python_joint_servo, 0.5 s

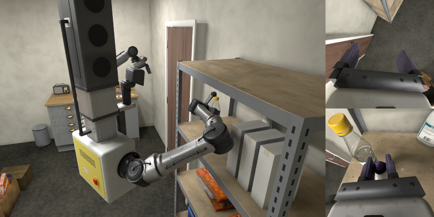R joints 132 45 -113 108 -124 71 81, 614 -254 144, 89 -19 -42, -21 -98 1, 29. L joints 149 36 -119 63 142 -99 105, 510 277 308, 21 -36 -91, -94 20 -29, 94. Torso joints 535. Base. Camera -424 -834 631, 66 65 -37, 70 -71 -1
right.servo_j([2.305, 0.783, -1.973, 1.883, -2.163, 1.240, 1.412])
right.gripper.move(0.029)
left.servo_j([2.608, 0.627, -2.072, 1.100, 2.471, -1.727, 1.834])
left.gripper.move(0.094)
torso.move(0.535)
base.move(0.000, 0.000, 0.000)

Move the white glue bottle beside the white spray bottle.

right.servo_j([2.319, 0.777, -1.957, 1.858, -2.134, 1.245, 1.380])
right.gripper.move(0.023)
